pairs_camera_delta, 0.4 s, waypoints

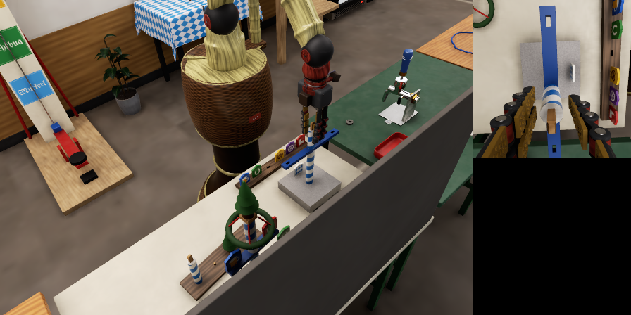R 237 -81 1108, 10 71 70, -62 -51 60, 42. Base. Camera 1012, -10 -71 -69

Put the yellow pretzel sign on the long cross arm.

position x=+1 y=-25 z=-18 grip=-14
